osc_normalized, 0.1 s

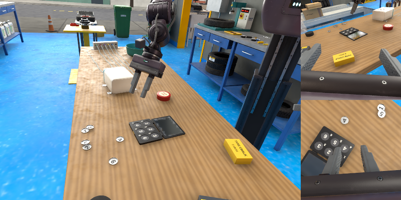R 468 -434 929, 51 -6 -86, -3 -100 5, 36. L 339 67 960, 28 -95 -13, -94 -25 -21, 110. Camera 964 -135 1228, -78 -39 -49, -48 87 7

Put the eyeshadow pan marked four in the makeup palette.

[0.121, 0.014, -0.056, 0.008, -0.020, -0.079, 0.35, 0.000, 0.000, 0.000, 0.000, 0.000, 0.000, -1.00]
